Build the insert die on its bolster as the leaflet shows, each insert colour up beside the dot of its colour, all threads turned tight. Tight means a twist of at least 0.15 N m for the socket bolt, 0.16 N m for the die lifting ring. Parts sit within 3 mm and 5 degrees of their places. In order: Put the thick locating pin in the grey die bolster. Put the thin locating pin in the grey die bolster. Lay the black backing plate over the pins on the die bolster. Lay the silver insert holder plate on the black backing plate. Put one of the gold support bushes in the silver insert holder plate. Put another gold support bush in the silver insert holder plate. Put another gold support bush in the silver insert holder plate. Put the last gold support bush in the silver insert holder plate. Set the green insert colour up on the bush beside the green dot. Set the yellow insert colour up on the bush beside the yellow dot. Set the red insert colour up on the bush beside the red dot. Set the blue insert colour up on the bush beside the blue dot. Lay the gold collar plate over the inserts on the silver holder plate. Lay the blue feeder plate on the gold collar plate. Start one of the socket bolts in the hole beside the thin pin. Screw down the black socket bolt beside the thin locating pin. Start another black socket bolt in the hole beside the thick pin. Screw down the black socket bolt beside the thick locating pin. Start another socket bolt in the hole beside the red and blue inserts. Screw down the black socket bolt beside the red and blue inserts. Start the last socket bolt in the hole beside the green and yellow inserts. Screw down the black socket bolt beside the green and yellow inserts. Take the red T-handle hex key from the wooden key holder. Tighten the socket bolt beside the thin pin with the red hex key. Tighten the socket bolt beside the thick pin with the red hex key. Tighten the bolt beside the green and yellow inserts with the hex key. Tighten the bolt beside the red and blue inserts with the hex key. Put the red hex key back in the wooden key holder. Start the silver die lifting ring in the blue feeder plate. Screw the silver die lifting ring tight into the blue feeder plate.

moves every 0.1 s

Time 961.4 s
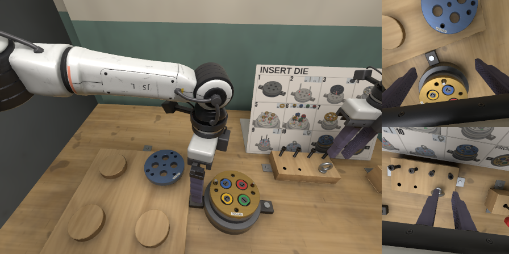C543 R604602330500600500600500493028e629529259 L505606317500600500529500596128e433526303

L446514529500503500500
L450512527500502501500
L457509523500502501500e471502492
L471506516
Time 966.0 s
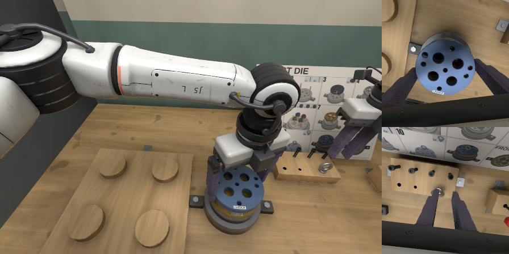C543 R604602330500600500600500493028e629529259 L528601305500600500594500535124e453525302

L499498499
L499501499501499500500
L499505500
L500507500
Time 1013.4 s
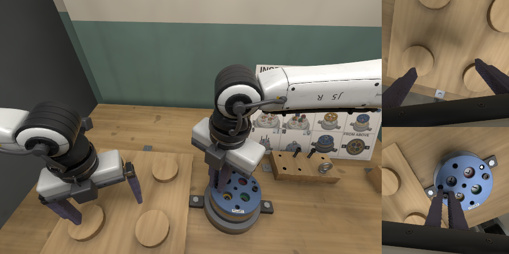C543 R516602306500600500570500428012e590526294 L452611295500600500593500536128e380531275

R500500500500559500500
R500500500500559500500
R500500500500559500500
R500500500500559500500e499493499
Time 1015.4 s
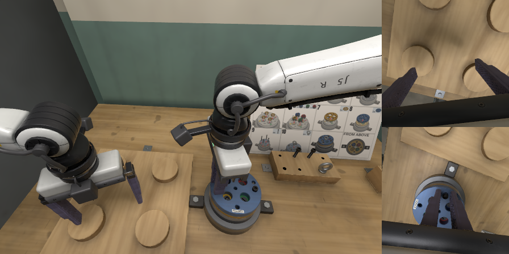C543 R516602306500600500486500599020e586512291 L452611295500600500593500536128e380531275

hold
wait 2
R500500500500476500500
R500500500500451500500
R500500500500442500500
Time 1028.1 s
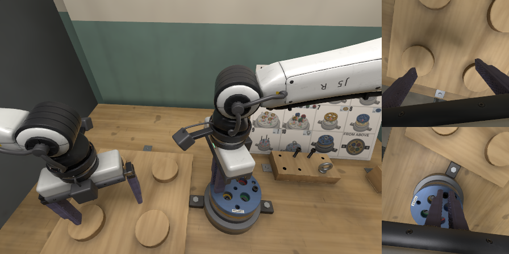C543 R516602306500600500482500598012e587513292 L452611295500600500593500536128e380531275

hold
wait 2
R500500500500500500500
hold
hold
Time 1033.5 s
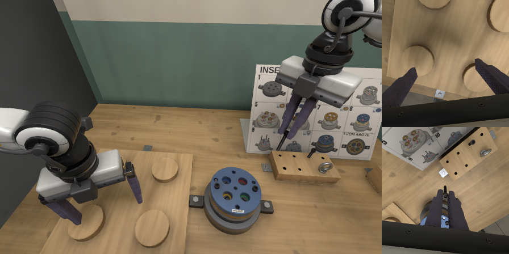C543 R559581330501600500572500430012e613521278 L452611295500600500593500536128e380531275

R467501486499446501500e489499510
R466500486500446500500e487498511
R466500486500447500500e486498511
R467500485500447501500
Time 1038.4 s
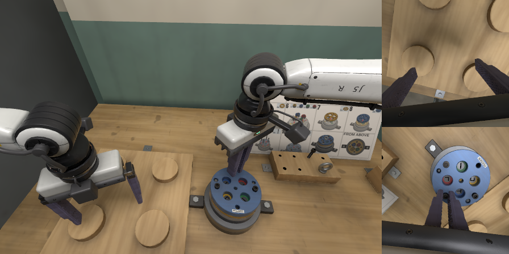C543 R529602316500600500411500454012e599527290 L452611295500600500593500536128e380531275

R500501500500560500500
R500501500500560500500
R500501500500559500500e499496500
R500501500500559500500
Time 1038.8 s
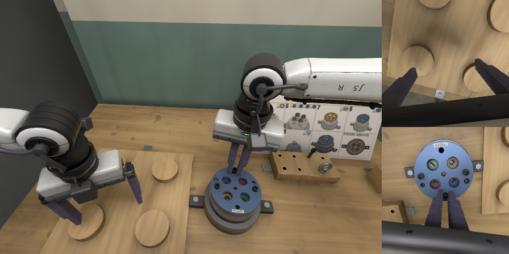C543 R529602316500600500409500541012e598526290 L452611295500600500593500536128e380531275

R500501500500559500500
R500501500500559500500e500494499
R500501500500559500500
R500502500500555500510
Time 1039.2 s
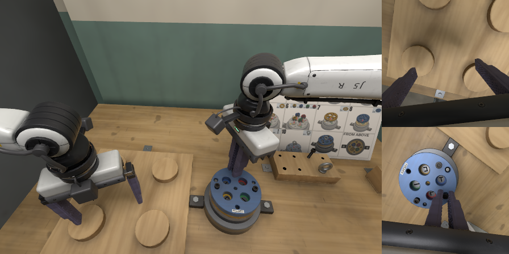C543 R529602316500600500475500597012e598523290 L452611295500600500593500536128e380531275

R500501500500534500508
R500501500500512500500
hold
hold
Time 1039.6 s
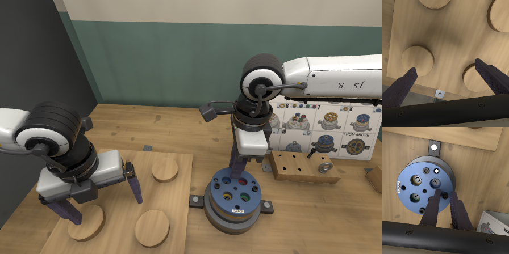C543 R529602316500600500505500600022e598523290 L452611295500600500593500536128e380531275

hold
hold
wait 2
R500500500500475500500
R500500500500451500500
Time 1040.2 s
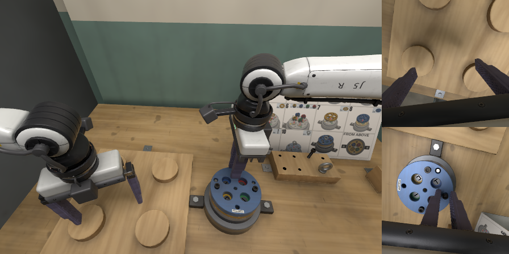C543 R529602316500600500490500600020e598524290 L452611295500600500593500536128e380531275

R500501500500442500500e501502500
R500500501500441500500
R500499501500441500500
R500500500500441500500
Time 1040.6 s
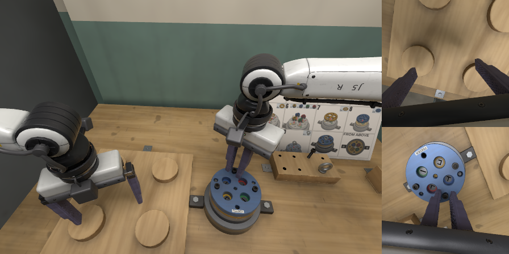C543 R529602317500600500417500556020e598525290 L452611295500600500593500536128e380531275

R500500500500441500500
R500500500500440500500
R500500500500440500500e500501500
R500500500500441500500
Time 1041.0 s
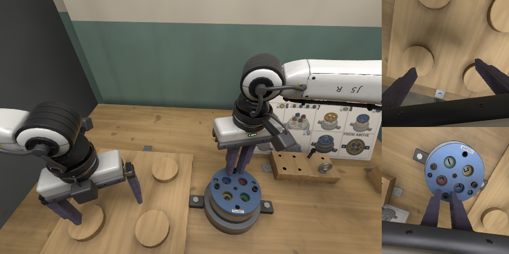C543 R529602316500600500405500470020e598527290 L452611295500600500593500536128e380531275

R500500500500441500500
R500500500500441500500
R500500500500441500500
R500500500500441500500
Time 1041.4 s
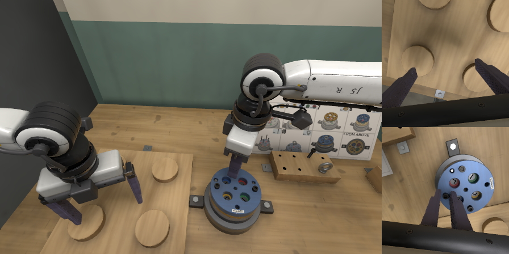C543 R529602316500600500464500407020e599529290 L452611295500600500593500536128e380531275

R500500500500441500500e500500500
R500500500500441500500
R500500500500441500500
R500500500499441500500
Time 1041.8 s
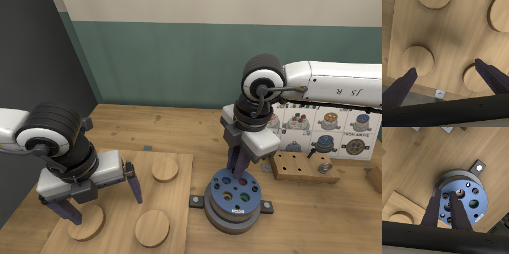C543 R529602316500600500550501413020e599530290 L452611295500600500593500536128e380531275

R500500500500441500500
R500500500500441500500
R500500500500441500500e500500500
R500500500500440500500
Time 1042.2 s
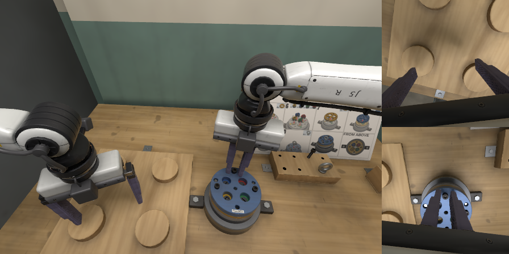C543 R529602316500600500599500484020e599531290 L452611295500600500593500536128e380531275

R500500500500440500500
R500500500500441500500
R500500500501441500500
R500500500501445500480e500500500
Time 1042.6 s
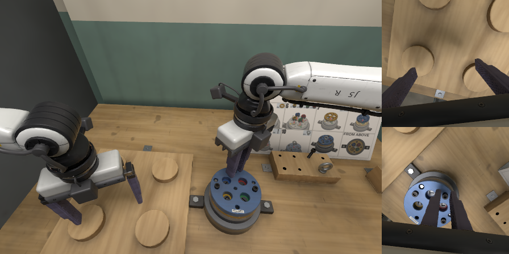C543 R529602316499600500574500568020e599533290 L452611295500600500593500536128e380531275

R500500500500466499500
R500500500500488499500
R500500500500498500500
hold
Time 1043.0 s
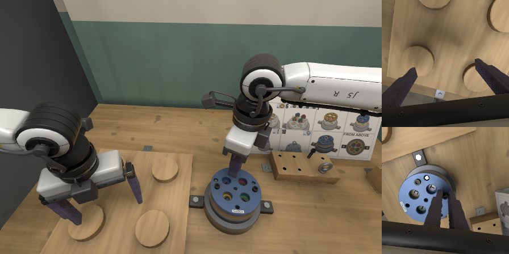C543 R529602316500600500550500587012e599533290 L452611295500600500593500536128e380531275

hold
R501499500500504500500
R501499500500525500500
R501499500500547500500
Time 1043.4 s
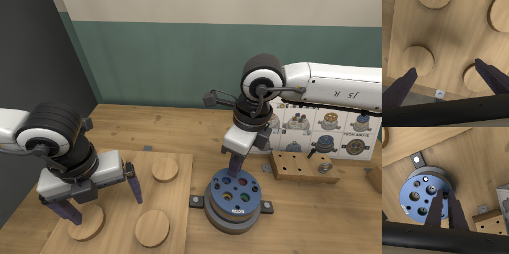C543 R529602316500600500563500578012e599533290 L452611295500600500593500536128e380531275

R500499500500557500500e499495500
R500500500500559500500
R500500500500560500500
R500500500500560500500
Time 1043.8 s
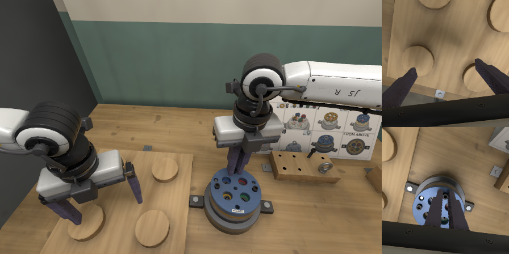C543 R529602316500600500600500501012e599531290 L452611295500600500593500536128e380531275

R500500500500559500500
R500500500500559500500e501495499
R500500500500559500500
R500500500500559500500
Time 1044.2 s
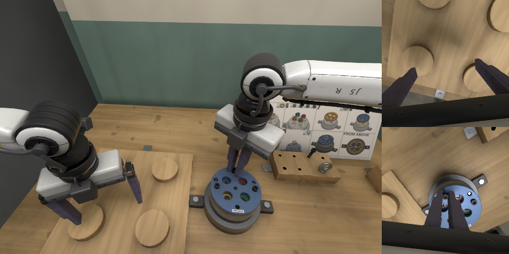C543 R529602316500600500564500423012e599530290 L452611295500600500593500536128e380531275

R500500500500559500500
R500500500500559500500
R500500500500559500500
R500500500500559500500e499495500
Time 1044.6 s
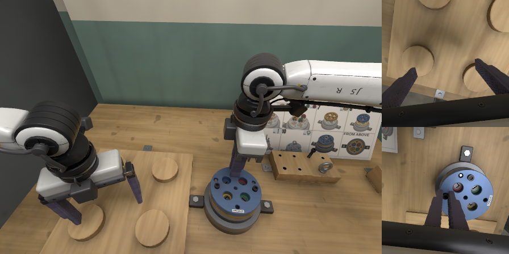C543 R529602316500600500480500402012e599529290 L452611295500600500593500536128e380531275

R500500500500560500500
R500500500500560500500
R500500500500559500500
R500500501500559500500e498494500
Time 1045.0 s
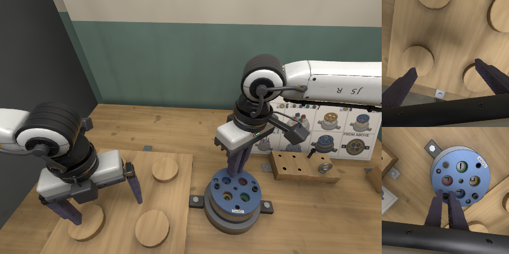C543 R529603316500600500411500454012e599528290 L452611295500600500593500536128e380531275

R500500501500559500500
R500499501500559500500
R500499501500559500500
R500500501500559500500
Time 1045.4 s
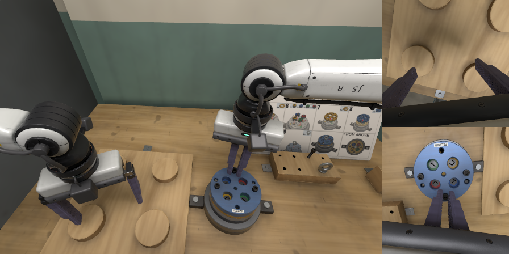C543 R529603316500600500409500541012e598526290 L452611295500600500593500536128e380531275

R500500501500559500500e498494500
R501500500500560500500
R501500500500560500500
R501500500500555499510
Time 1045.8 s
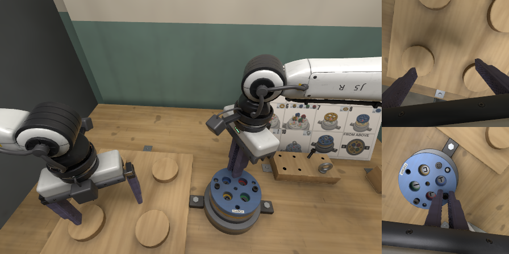C543 R529603316500600500475500597012e598524289 L452611295500600500593500536128e380531275

R501499500500534499508
R501499500500512500500
hold
R500500500
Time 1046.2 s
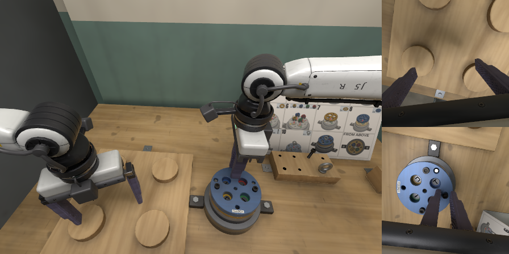C543 R529602316500600500506500600020e598524289 L452611295500600500593500536128e380531275

hold
hold
hold
R500500500500475500500
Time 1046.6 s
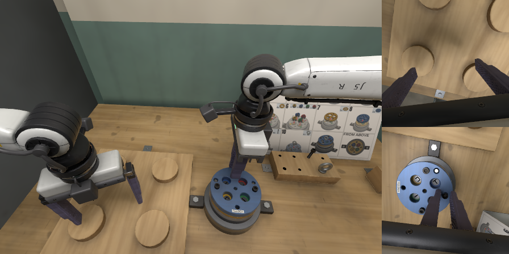C543 R529603316500600500505500600020e598524290 L452611295500600500593500536128e380531275

R500500500500450500500e500501500
R500500500500442500500
R500499500500441500500
R500500500500441500500
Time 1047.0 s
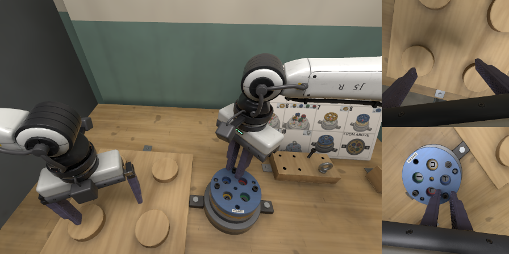C543 R529602316500600500431500573020e598525290 L452611295500600500593500536128e380531275

R500500500500441500500
R500500500500441500500
R500500500500441500500e500501500
R500500500500441500500
